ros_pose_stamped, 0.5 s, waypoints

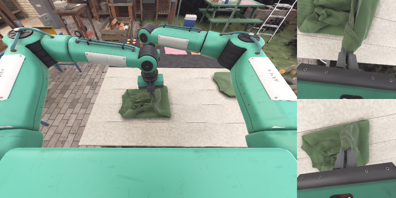R 654 -15 222, 0 -12 -99, 1 -99 11, 4. L 449 -16 221, 0 -11 -99, 0 -99 11, 5. Base. Head 0 54. Camera 129 5 631, 58 0 -81, 0 -100 0
right_pose: {position: {x: 0.6537, y: -0.0148, z: 0.2216}, orientation: {x: 0.998, y: 0.003, z: -0.001, w: 0.058}}
right_gripper: {position: 0.0043}
left_pose: {position: {x: 0.4494, y: -0.0157, z: 0.2210}, orientation: {x: 0.999, y: 0.001, z: 0.000, w: 0.054}}
left_gripper: {position: 0.0046}
base: {forward: 0.0000, left: 0.0000, turn_left: 0.000}
head: {pan: 0.001, tilt: 0.943}

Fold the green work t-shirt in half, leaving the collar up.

right_pose: {position: {x: 0.6544, y: -0.0188, z: 0.2212}, orientation: {x: 0.998, y: 0.003, z: -0.001, w: 0.056}}
right_gripper: {position: 0.0000}
left_pose: {position: {x: 0.4499, y: -0.0196, z: 0.2207}, orientation: {x: 0.999, y: 0.001, z: 0.000, w: 0.052}}
left_gripper: {position: 0.0000}
base: {forward: -0.0003, left: 0.0183, turn_left: 0.002}
head: {pan: 0.000, tilt: 0.941}
